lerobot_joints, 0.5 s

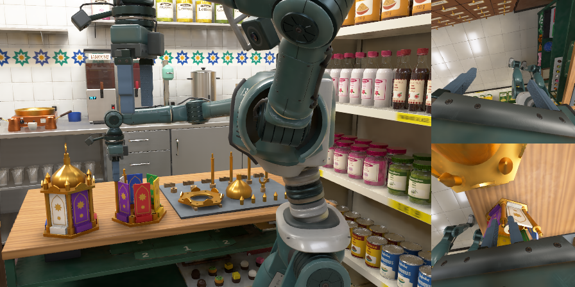R joints 78 39 -79 63 80 -88 0, 582 -304 163, 0 1 -100, 41 -91 0, 22. L joints 9 124 20 110 133 -102 28, 305 359 484, 0 0 -100, 0 -100 0, 110. Torso joints 440. Base. Camera 127 1002 538, 7 -98 -19, -100 -7 -1
{"right_j1.pos": 77.5, "right_j2.pos": 38.9, "right_j3.pos": -79.2, "right_j4.pos": 63.4, "right_j5.pos": 80.3, "right_j6.pos": -87.8, "right_j7.pos": -0.2, "right_grip.pos": 20, "left_j1.pos": 8.8, "left_j2.pos": 124.3, "left_j3.pos": 19.6, "left_j4.pos": 109.5, "left_j5.pos": 132.8, "left_j6.pos": -102.0, "left_j7.pos": 27.7, "left_grip.pos": 100, "t1.pos": 440.1, "forward.pos": 0.0, "left.pos": 0.0, "turn_left.pos": 0.0}

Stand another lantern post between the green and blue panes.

{"right_j1.pos": 80.1, "right_j2.pos": 40.1, "right_j3.pos": -77.9, "right_j4.pos": 65.4, "right_j5.pos": 81.0, "right_j6.pos": -91.5, "right_j7.pos": 0.4, "right_grip.pos": 20, "left_j1.pos": 8.8, "left_j2.pos": 124.4, "left_j3.pos": 19.6, "left_j4.pos": 109.5, "left_j5.pos": 132.9, "left_j6.pos": -102.0, "left_j7.pos": 27.7, "left_grip.pos": 100, "t1.pos": 440.1, "forward.pos": -0.2, "left.pos": -0.3, "turn_left.pos": 0.0}
